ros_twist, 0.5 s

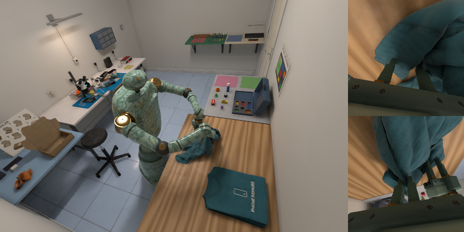R 581 9 939, -1 53 -85, -100 4 4, 9. L 477 89 835, 0 -26 -97, 87 -49 12, 47. Base. Camera 742 -780 1884, -35 66 -67, 93 35 -14

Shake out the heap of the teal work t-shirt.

right_twist: {linear: {x: 0.000, y: 0.000, z: 0.000}, angular: {x: 0.00, y: 0.00, z: 0.00}}
right_gripper: {position: 0.007}
left_twist: {linear: {x: 0.005, y: -0.004, z: -0.016}, angular: {x: -0.01, y: -0.01, z: 0.00}}
left_gripper: {position: 0.038}
cmd_vel: {linear: {x: 0.000, y: 0.000}, angular: {z: 0.000}}
